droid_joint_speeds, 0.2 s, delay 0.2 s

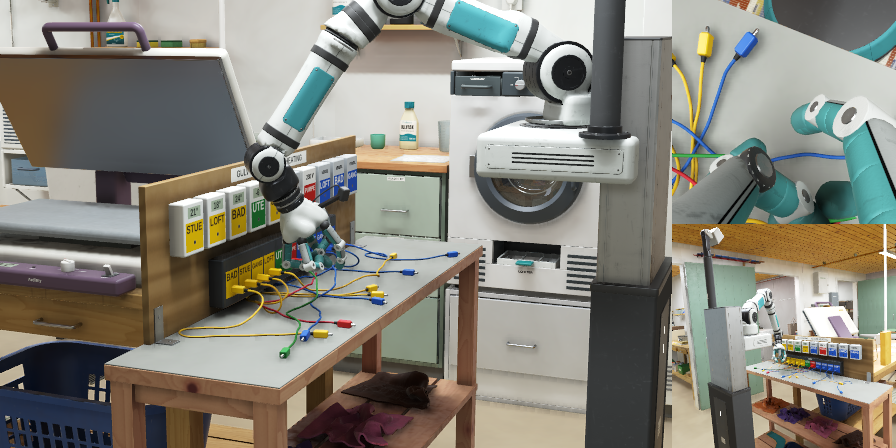R joints -29 58 89 -11 64 -22, 468 180 102, -37 -40 -84, 42 74 -53, 39, tips 0 28 100, 20 -6 147, 16 22 108, -16 22 108, -20 -6 146. Torso joints 831. Base. Camera -346 2102 562, 38 -91 -18, -92 -38 0

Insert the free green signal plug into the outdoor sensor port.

[-0.03, 0.04, -0.11, 0.42, 0.05, 0.50, 0.76, 0.000, 0.000, 0.000, 0.000, 0.000, 0.000, 0.000, 0.000, 0.000, 0.000, 0.000, 0.000, 0.000, 0.000, 0.000, 0.000, 0.000, 0.000, 0.00]
